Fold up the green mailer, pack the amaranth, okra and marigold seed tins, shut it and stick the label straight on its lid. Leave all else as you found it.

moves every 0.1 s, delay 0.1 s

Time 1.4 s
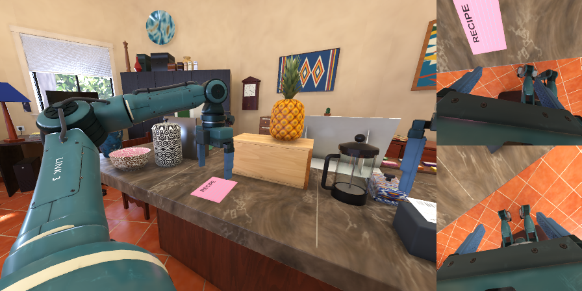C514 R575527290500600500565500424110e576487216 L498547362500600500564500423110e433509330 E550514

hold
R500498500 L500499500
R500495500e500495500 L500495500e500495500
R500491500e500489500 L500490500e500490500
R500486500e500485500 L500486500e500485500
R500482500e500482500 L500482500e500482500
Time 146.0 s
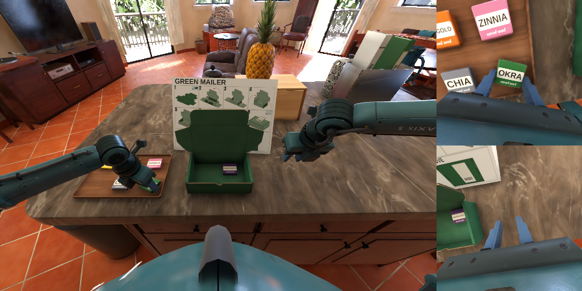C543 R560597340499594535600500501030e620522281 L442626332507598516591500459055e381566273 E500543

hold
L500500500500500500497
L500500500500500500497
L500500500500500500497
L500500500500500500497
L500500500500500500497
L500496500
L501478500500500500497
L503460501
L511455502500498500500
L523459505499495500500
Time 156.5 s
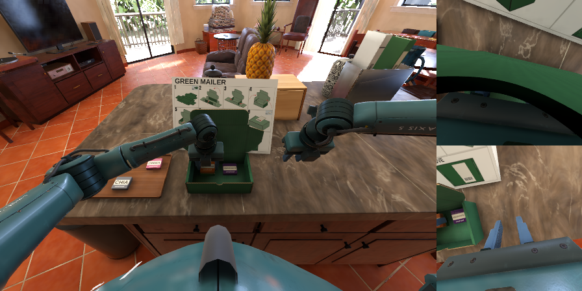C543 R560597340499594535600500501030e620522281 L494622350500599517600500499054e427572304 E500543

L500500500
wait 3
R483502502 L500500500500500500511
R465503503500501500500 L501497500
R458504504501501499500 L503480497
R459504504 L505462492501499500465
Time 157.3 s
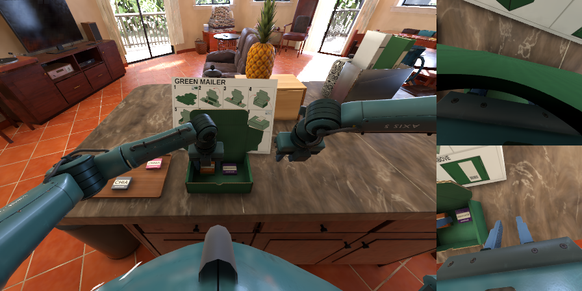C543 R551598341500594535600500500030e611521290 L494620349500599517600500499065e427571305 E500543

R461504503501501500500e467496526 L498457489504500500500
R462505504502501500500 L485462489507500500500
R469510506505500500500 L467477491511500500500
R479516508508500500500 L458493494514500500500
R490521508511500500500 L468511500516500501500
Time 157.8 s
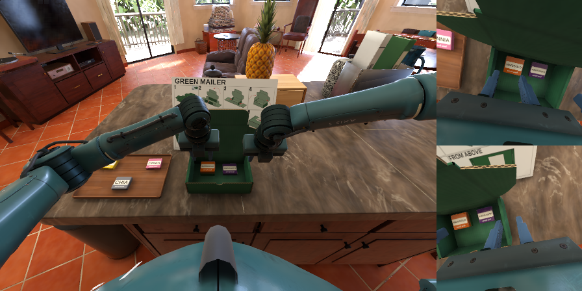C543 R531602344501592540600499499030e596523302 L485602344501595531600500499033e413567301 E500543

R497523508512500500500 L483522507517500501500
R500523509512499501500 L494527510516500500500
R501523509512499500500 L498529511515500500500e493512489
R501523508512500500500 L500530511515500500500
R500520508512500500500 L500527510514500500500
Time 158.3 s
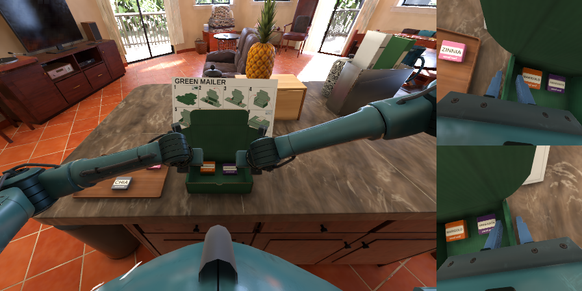C543 R529615348501580559600499499030e592534305 L478615349500581558600500499030e406574293 E500543

R500513505507500500500 L500516506509500500500
L500505502
hold
hold
hold
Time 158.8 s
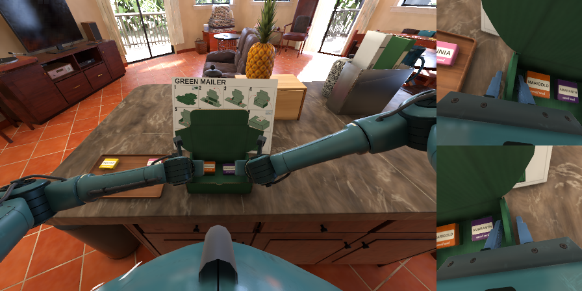C543 R529619350501575566600500499030e591537306 L478621351500574567600500500030e406577291 E500543

R499502500500500500476 L500502499500500500476
R498504499 L500503499
L500502499
R500501500
hold
R500499500 L501499500
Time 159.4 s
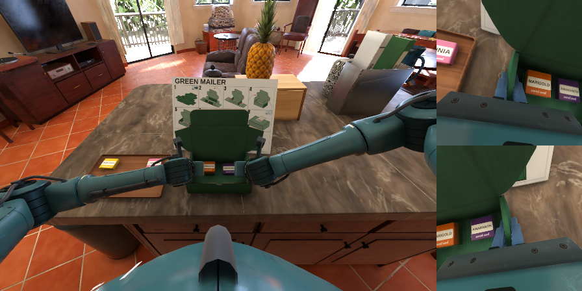C543 R529620350501575566600500499009e591538306 L478621351501574567600500500009e405578291 E500543

R500492500 L501492500500500501496
R500482501500500500497 L501482500
R500473501500500500497 L500473499500500500500
R499469500501501500497e502478497 L500469499
R500475500501501500497 L501475500
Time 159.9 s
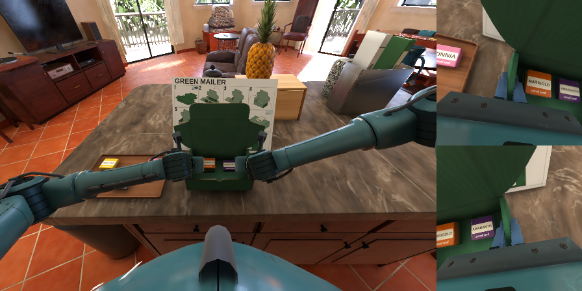C543 R529612350500575566600500500009e593531305 L478613351500574567600500500009e405574293 E500543

R500483501500501500497 L501484500e500491505
R500492501500500500497 L501492500
R500497501500501500497
hold
R499499500501501500497
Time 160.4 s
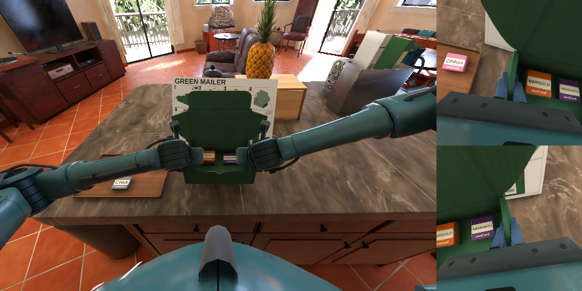C543 R529606350500575566600500500009e594528304 L479607351500574567600500500009e405572294 E500543

R499500500501501500497
R499500500500501500497
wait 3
B500501500
B499503499
B499504498
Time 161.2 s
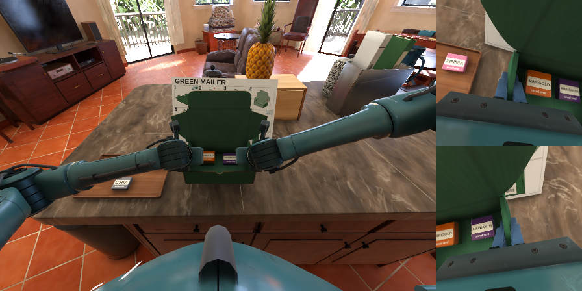C543 R529606350500575566600500499009e593528304 L478607351500574567600500499009e405572294 E500543

B498506497
B498508497
B498510497
B497512496
B496514495
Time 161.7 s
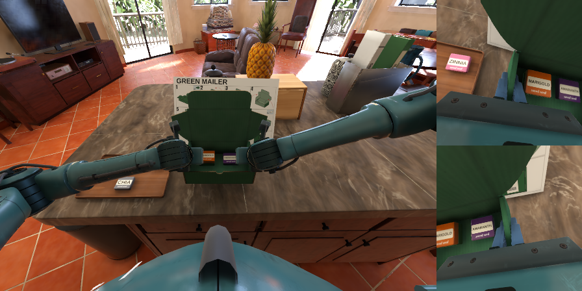C543 R529606350500575566600500499009e593528303 L478607351500574567600500499009e404572294 E500543

B496515494
B496517493
B495518493
B495520492
B495522492
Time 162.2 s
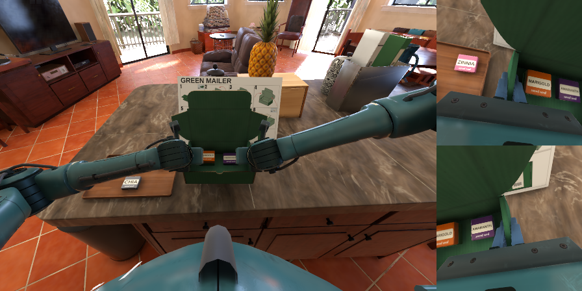C543 R529606350500575566600500499009e593528303 L478607351500574567600500499009e404572294 E500543

B494523491
B494524491
B493526490
B493528490
B493529489
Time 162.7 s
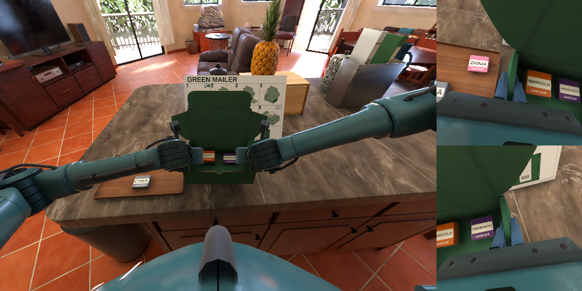C543 R529606350500575566600500499009e592528303 L478607351500574567600500499009e403572294 E500543

B493530488
B492531488
B492532488
B491533488
B491534487
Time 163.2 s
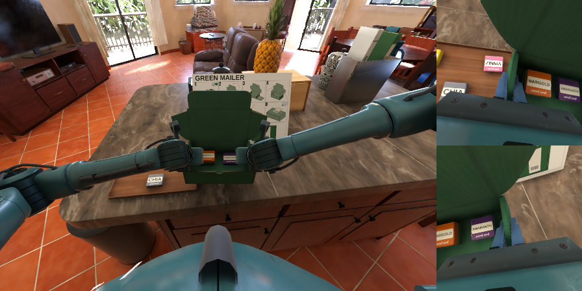C543 R529606350500575566600500499009e593528304 L478607351500574567600500499009e405572294 E500543

B491536486
B491537486
B491537486
B491537486
B491538486
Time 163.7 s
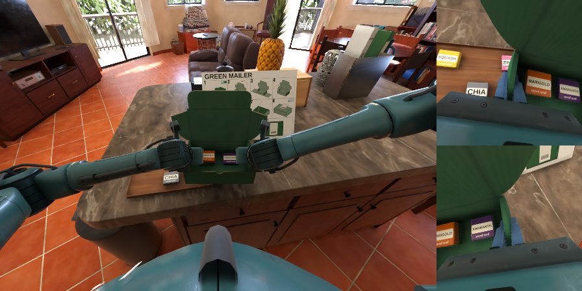C543 R529605350500575566600500499009e592528303 L478607351500574567600500499009e403572294 E500543

B491539485
B490539485
B490539485
B490539485
B490540485
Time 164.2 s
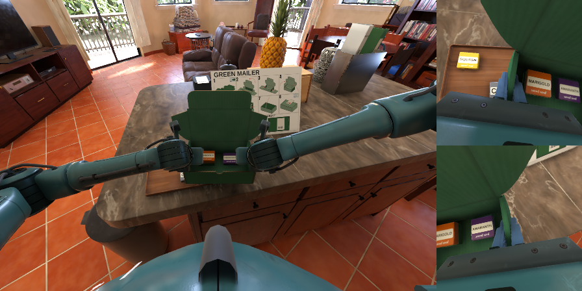C543 R529605350500575566600500499009e594528304 L478607351500574567600500499009e405572294 E500543

B490540485
B490540485
B490540485
B491540485
B491540485
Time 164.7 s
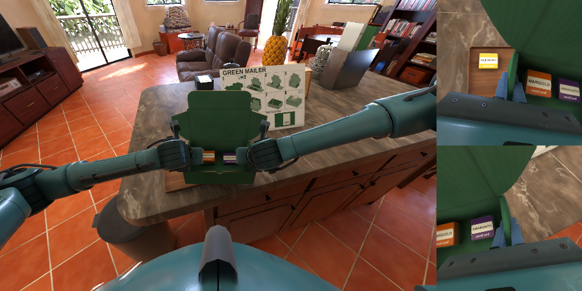C543 R529606350500575566600500499009e592528303 L478607351500574567600500499009e403572294 E500543

B490539485
B490539485
B490538485
B491538486
B491537486
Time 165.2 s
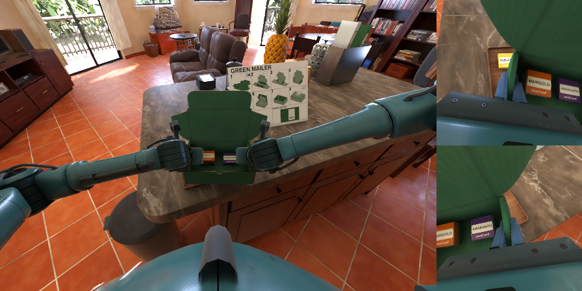C543 R529605350500575566600500499009e592528303 L478607351500574567600500499009e403572294 E500543

B491536486
B491535486
B492535487
B492534487
B492533488
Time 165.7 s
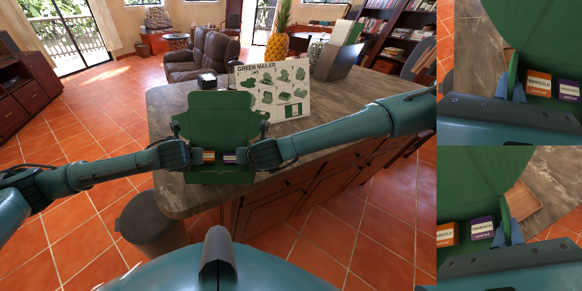C543 R529605350500575566600500499009e592528303 L478607351500574567600500499009e403572294 E500543

B492531488
B492530489
B492529489
B493528489
B494527490
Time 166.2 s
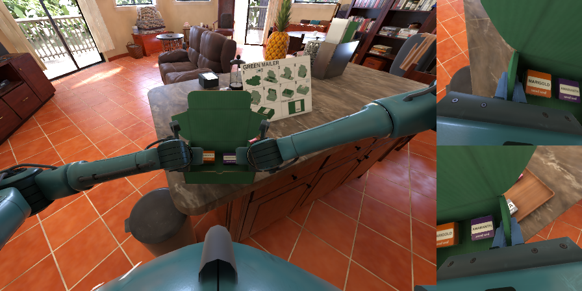C543 R529606350500575566600500499009e593528304 L478607351500574567600500499009e405572294 E500543

B494525491
B494523491
B494522491
B495521492
B495519493
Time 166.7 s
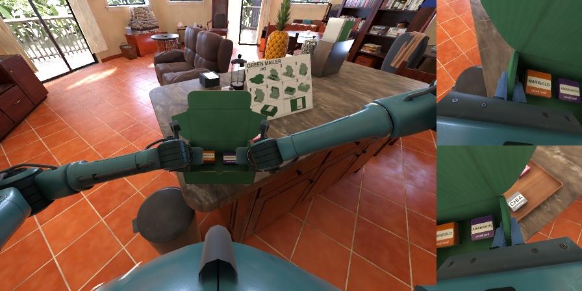C543 R529606350500575566600500499009e592528303 L478607351500574567600500499009e404572294 E500543

B495517494
B496516494
B497514494
B497512495
B497510496
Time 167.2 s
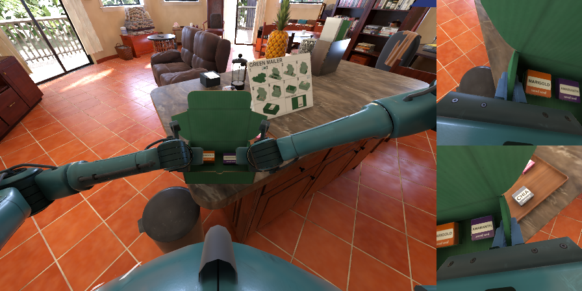C543 R529605350500575566600500499009e593528304 L479607351500574567600500499009e405572294 E500543

B498509497
B498507497
B499505498
B499503499
hold
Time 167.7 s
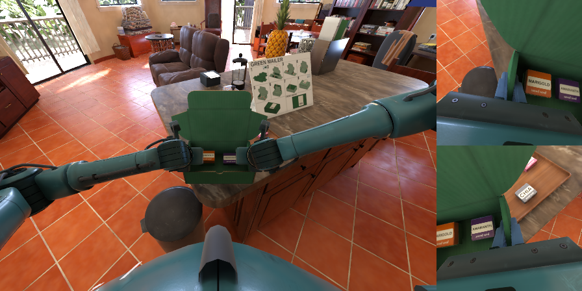C543 R529605350500575566600500499009e594528304 L478607351500574567600500499009e405572294 E500543

B500501499
B500503498
B499505497
B499508496
B499510495
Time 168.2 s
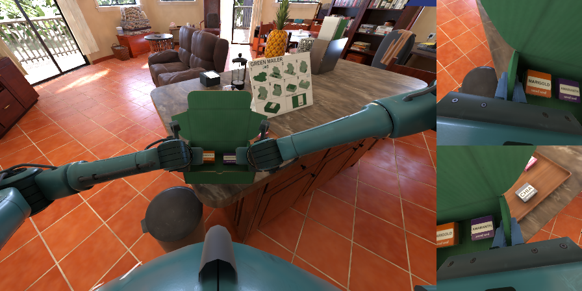C543 R529606350500575566600500499009e593528304 L478607351500574567600500499009e404572294 E500543

B498512494
B498514493
B498516491
B498518490
B498520489
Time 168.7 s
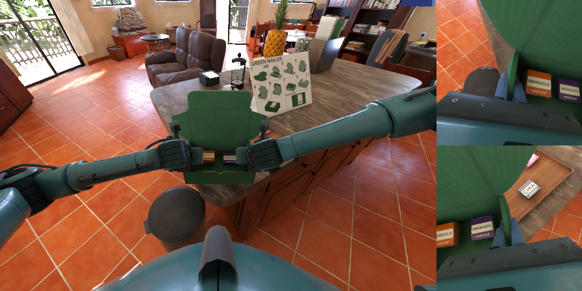C543 R529606350500575566600500499009e593528303 L478607351500574567600500499009e404572295 E500543

B497522488
B497524487
B497526486
B497528484
B496529484
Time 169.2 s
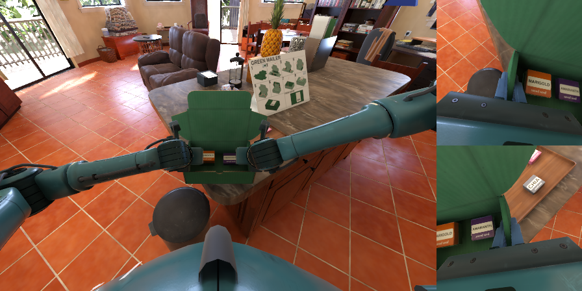C543 R529606350500575566600500499009e592528303 L478607351500574567600500499009e404572295 E500543

B496530483
B496532482
B497533482
B496534481
B496535481
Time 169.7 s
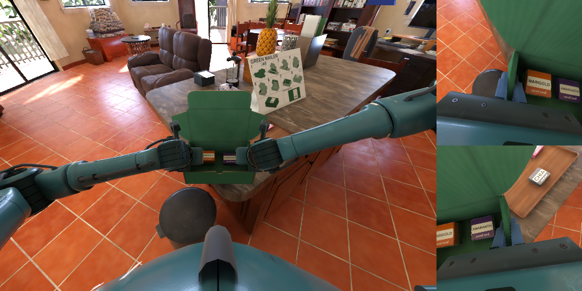C543 R529606350500575566600500499009e592528303 L478607351500574567600500499009e404572295 E500543

B496537480
B496538479
B496538479
B496538479
B495539479
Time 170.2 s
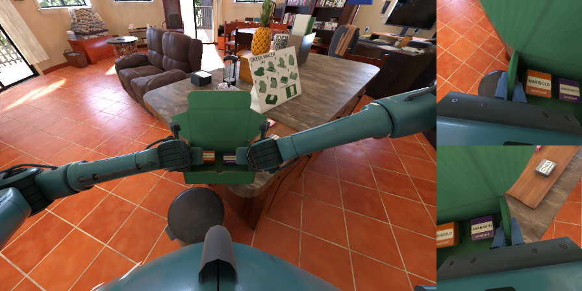C543 R529606350500575566600500499009e592528303 L478607351500574567600500499009e403572295 E500543

B495539479
B496539478
B496539478
B495540478
B495540478
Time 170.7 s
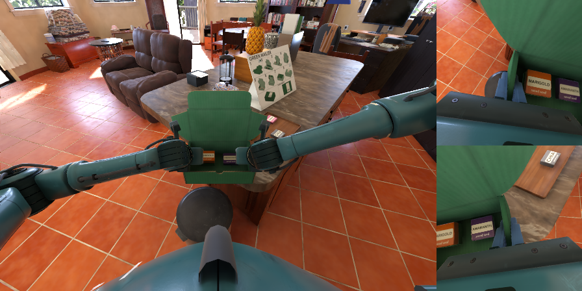C543 R529606350500575566600500499009e592528303 L478607351500574567600500499009e403572295 E500543

B496539479
B496538479
B496537479
B496536480
B496536481
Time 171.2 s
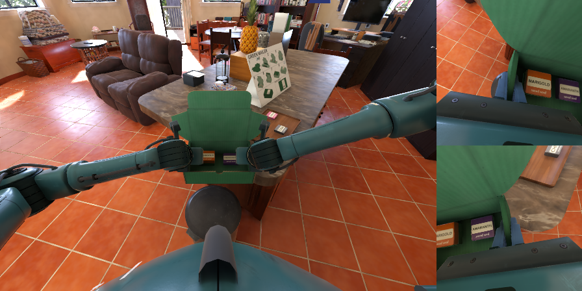C543 R529606350500575566600500499009e594528304 L478607351500574567600500499009e405572294 E500543

B496535481
B496534481
B496533482
B496532483
B496530483
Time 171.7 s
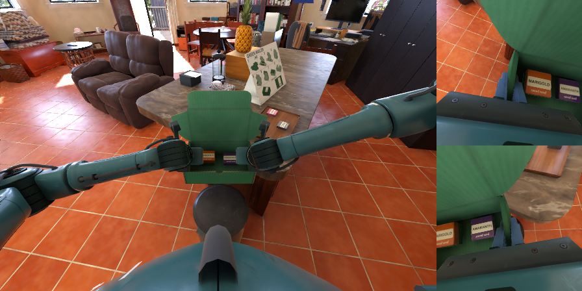C543 R529606350500575566600500499009e592528303 L478607351500574567600500499009e404572295 E500543

B497528484
B497526485
B497525486
B497523487
B497522489
